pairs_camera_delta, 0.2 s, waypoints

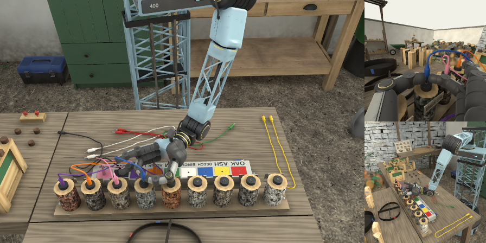R -118 177 984, -60 58 -55, -80 -40 45, 5, tips 0 -11 158, 30 97 176, 0 17 160, -30 95 176. Camera 1751, -1 -73 -69

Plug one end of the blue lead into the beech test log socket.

position x=+0 y=+3 z=+4 rotation rx=-0.1 ry=+0.0 rz=+0.0 grip=-5 thumb thumb_x=+0 thumb_y=+19 thumb_z=-15 index index_x=+0 index_y=+0 index_z=+0 middle middle_x=+0 middle_y=-32 middle_z=-22 ring ring_x=+0 ring_y=+0 ring_z=+0
